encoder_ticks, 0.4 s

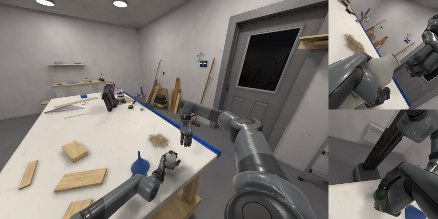R joints 58 82 -66 55 -62 114 33, 467 -477 155, -1 0 -100, -71 70 0, 24, tips 17 22 124, 25 64 126, 6 62 125, -13 56 121. L joints 65 -3 -85 50 -109 -16 -94, 457 -392 84, -27 -96 -10, -96 27 2, 26, tips 17 -30 120, 26 -73 122, 6 -73 122, -15 -77 121. Torso joints 677. Camera 124 -55 598, 74 -54 -40, -59 -81 0
2712,2985,1292,2678,1348,3350,2425,24,17,22,124,25,64,126,6,62,125,-13,56,121,2786,2012,1080,2613,804,1866,980,26,17,-30,120,26,-73,122,6,-73,122,-15,-77,121,677

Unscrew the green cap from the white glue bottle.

2629,2910,1272,2520,1362,3264,2377,9,20,44,118,24,49,120,6,54,122,-13,56,121,2773,2077,1077,2680,805,1854,973,96,17,10,122,29,-106,123,6,-103,124,-17,-101,121,677
